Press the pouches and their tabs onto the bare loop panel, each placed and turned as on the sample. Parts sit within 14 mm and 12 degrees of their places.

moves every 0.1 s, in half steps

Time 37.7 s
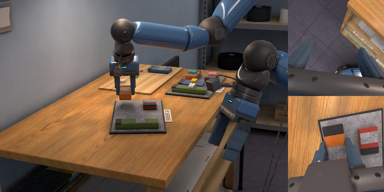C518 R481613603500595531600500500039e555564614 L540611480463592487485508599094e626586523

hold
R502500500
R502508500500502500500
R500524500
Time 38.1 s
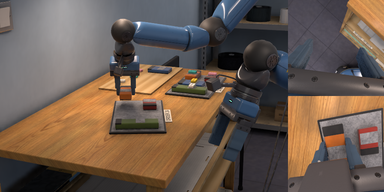C518 R482614603500595531600500500039e556564614 L540610480463592487485508599094e626586523

R500532500
R500528500
R502522500
R502518500
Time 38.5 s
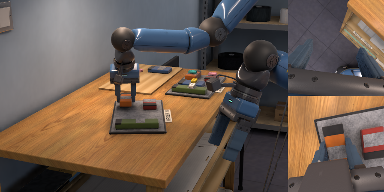C518 R482620603500595531600500499039e556565614 L540610480463592487485508599094e626586523

R500516500
R500518500
R500514500
hold
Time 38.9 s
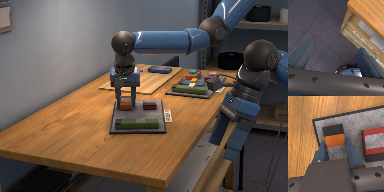C518 R482623603500595531600500499039e555564614 L540610480463592487485508599094e626586523

hold
hold
R500508500
R500504502500502500519
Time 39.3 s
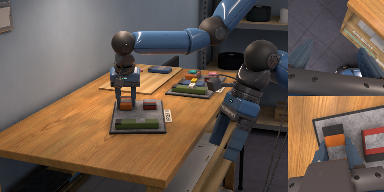C518 R482623603500595531600500499039e555564614 L540610480463592487485508599094e626586523

hold
hold
R500504500
hold
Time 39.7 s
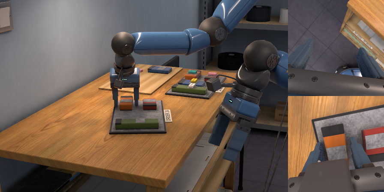C518 R482624603501595531600500498058e556565614 L540611480463592487485508599094e626586523

hold
hold
hold
hold
R502466504500498500500
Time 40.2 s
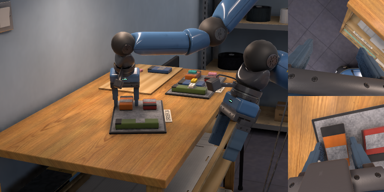C518 R482623603501595531600500498058e556564614 L540610480463592487485508599094e626586523

R503434510500494502500
R503424518499484510500
R502426524497476518503
R506444532493476522500
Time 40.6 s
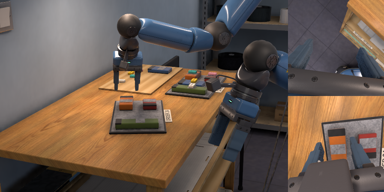C518 R482608606490595529599508509058e561570617 L540611480463592487485508599094e626586523

R511464543489476521505
R517482555485474519500
R520492565481474515504
R527498578483474509500
